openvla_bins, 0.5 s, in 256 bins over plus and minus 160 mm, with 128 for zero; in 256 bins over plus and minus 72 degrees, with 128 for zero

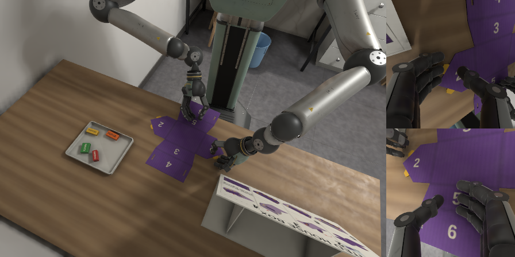R 10 -50 892, 4 96 28, -94 -6 34, 20, tips 0 -20 145, 23 18 147, 0 18 147, -23 15 145. L 90 102 804, -50 29 82, -63 -77 -11, 20, tips 0 20 145, 23 -18 147, 0 -18 147, -23 -21 148. Camera 1577, 5 -51 -86

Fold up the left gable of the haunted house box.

128 128 128 128 128 128 42 128 128 128 128 128 128 128 128 128 128 131 129 122 127 139 128 128 128 42 128 128 128 128 128 128 128 128 128 128 129 128
